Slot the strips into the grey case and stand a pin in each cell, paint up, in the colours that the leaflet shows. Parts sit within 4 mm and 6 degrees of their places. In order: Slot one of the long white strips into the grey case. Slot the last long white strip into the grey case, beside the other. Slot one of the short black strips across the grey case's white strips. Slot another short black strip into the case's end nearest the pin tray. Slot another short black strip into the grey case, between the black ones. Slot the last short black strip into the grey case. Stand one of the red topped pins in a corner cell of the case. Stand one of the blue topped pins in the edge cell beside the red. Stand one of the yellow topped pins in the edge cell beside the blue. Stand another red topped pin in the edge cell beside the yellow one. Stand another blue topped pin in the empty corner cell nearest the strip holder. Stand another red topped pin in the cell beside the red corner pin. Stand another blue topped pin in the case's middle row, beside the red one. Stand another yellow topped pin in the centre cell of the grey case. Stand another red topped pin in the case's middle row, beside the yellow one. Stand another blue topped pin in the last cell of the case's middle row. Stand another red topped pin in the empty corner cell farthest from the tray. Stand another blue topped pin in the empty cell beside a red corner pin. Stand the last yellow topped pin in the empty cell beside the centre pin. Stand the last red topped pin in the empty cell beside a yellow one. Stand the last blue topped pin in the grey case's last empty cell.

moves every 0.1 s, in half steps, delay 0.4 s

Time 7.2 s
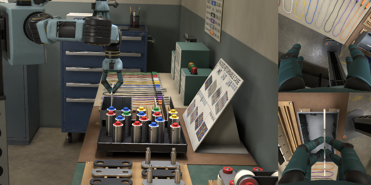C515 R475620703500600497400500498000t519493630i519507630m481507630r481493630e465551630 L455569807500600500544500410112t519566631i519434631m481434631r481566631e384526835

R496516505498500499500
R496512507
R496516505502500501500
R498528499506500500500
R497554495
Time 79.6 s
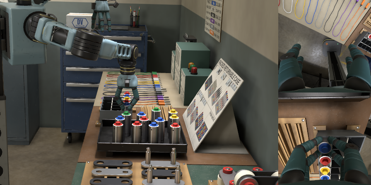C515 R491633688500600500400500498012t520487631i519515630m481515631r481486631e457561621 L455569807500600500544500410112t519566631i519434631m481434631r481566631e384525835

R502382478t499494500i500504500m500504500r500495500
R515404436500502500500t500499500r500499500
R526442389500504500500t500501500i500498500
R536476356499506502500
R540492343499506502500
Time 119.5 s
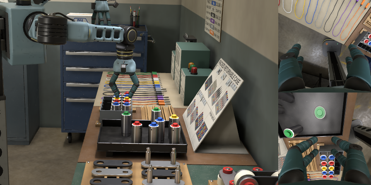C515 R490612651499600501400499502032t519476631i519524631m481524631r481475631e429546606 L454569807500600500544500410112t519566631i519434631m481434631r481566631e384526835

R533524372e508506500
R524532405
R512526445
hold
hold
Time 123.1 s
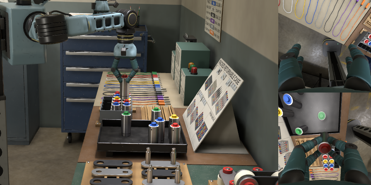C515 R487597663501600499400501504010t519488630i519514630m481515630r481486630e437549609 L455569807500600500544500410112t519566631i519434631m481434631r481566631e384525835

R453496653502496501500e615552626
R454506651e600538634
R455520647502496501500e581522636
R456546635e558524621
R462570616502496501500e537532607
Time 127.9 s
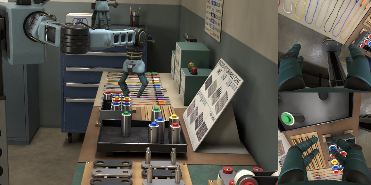C515 R500615666499600501402499519032t519476631i519524631m481524631r481476631e446554612 L455569807500600500544500410112t519566631i519434631m481434631r481566631e384525835

R565506365499512498500
R555506383497512497500
R544506409497510497500
R527504445
hold
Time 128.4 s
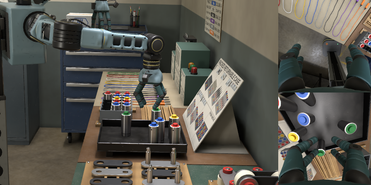C515 R515617635499600501404499528032t519476631i519524631m481524631r481476631e443553611 L455569807500600500544500410112t519566631i519434631m481434631r481566631e384525835

hold
R498498501
hold
R498502501500500500500t500505500i500495500m500496500r500505500
R498524501
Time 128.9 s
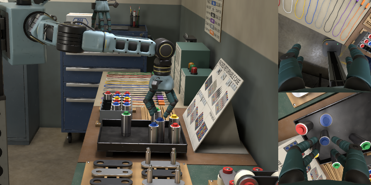C515 R521618623500600500405500532032t519476631i519524631m481524631r481476631e446554612 L455569807500600500544500410112t519566631i519434631m481434631r481566631e384525835

R498546501t500505500i500495500m500496500r500505500
R498550501t500505500i500495500m500496500r500505500
R498538501t500505500i500495500m500496500r500505500
R497520503t500505500i500495500m500496500r500505500
Rt500503500i500500499m500499500r500505500
Rt500504498i500494497m500494498r500507497
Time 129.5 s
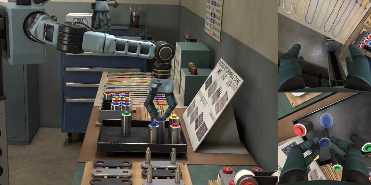C515 R521623623500600500405500532022t519481631i519519631m481520631r481481631e447555613 L455569807500600500544500410112t519566631i519434631m481434631r481566631e384525835

R498500501t500508496i500486494m500487495r500514494
Rt500512495i500480492m500481492r500519491
hold
hold
R498494501t499509496i500483493
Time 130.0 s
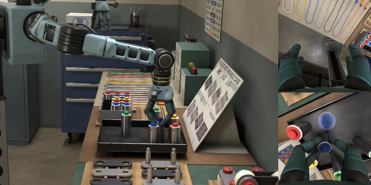C515 R521627623500600500405500532013t519486631i519516630m481517631r481485631e447556613 L455569807500600500544500410112t519566631i519434631m481434631r481566631e384525835

R498472501
R496446505
R486414521500498500500
R471396543500496500500
R452412578500492500500
R437444609500488500500
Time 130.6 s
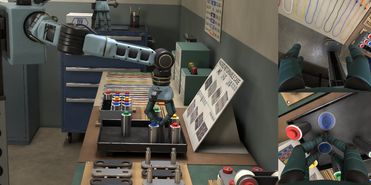C515 R522625623500600500405500532010t519488630i519514630m481515630r481486630e446555613 L455569807500600500544500410112t519566631i519434631m481434631r481566631e384525835

R429470629500486500500
R425480636502486501500
R422482638502486501500
R421480635501486502500
R421480635501486502500
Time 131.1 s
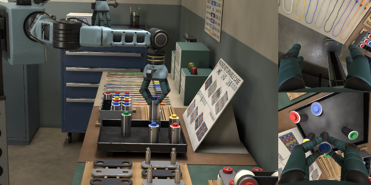C515 R513609637501600499404501527010t519488630i519514630m481515630r481486630e441550610 L455569807500600500544500410112t519566631i519434631m481434631r481566631e384525835

R422480638501486502500
R422482638502486501500
R422482638502486501500
R423480636502486501500e579544563
R421480635501484502500e586544582
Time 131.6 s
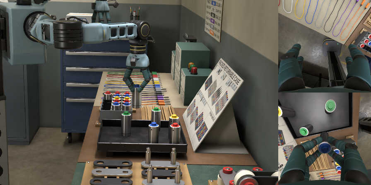C515 R497606667500600499401501517010t519488630i519514630m481515630r481486630e446553613 L455569807500600500544500410112t519566631i519434631m481434631r481566631e384525835

R420480637501484502500e589546601
R423486636502486501500e585546617
R432510620502488501500e565544611
R442536598502490501500e543542594
R461560562e518538551
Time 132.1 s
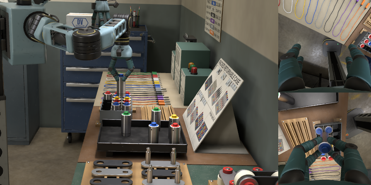C515 R481603697500600499400500506010t519488630i519514630m481515630r481486630e463563628 L455569807500600500544500410112t519566631i519434631m481434631r481566631e384525835

R479568527502496501500
R492550506
R496524499
hold
hold
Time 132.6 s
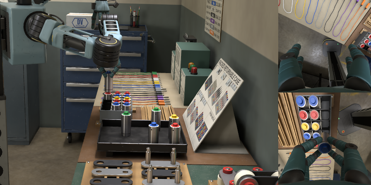C515 R470610719500600499400500499010t519488630i519514630m481515630r481486630e472572645 L455569808500600500544500410112t519566631i519434631m481434631r481566631e384525835

hold
R498506499
R499516498
R499528498
R498536499
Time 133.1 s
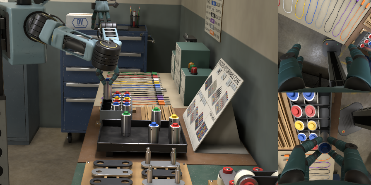C515 R469615719500600500400500498010t519488630i519514630m481515630r481486630e472573644 L455569808500600500544500410112t519566631i519434631m481434631r481566631e384525835

R498554499
R498566499
R496560499
R496542499i501483492m501484493r501518491
R496520499
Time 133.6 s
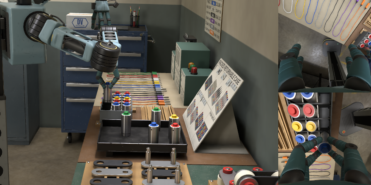C515 R469622719500600500400500498010t519488630i519514630m481515630r481486630e470576643 L455569808500600500544500410112t519566631i519434631m481434631r481566631e384525835

hold
R498498499
hold
hold
R498500499t499504498i501491497m501492497r501509496
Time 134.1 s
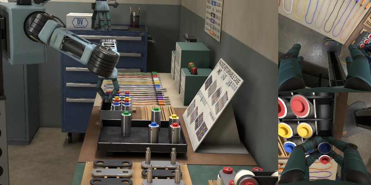C515 R469633719500600500400500498010t519488630i519514630m481515630r481487630e469579643 L455569808500600500544500410112t519566631i519434631m481434631r481566631e384525835

Rt500499500i500501500m500501500r500501500
Rt500498500i500502500m500502500r500498500
R498496499t500496500i500504500m500504500r500496500
R498474499t500491500i500508500m500508500r500492500
R499444498t499490500i500509500m500510500r500491500
R502406494t499493501m500505501
R509384482t500498501i500503500m500501501r500497500
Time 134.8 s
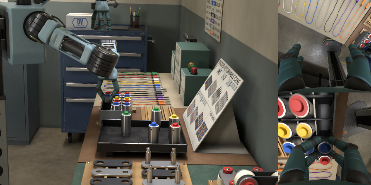C515 R469633719500600500400500498015t519485630i519516630m481518630r481484631e469579643 L454569808500600500544500410112t519566631i519434631m481434631r481566631e384525835

R539404447
R567442407
R587474380
R595490369
R597496368
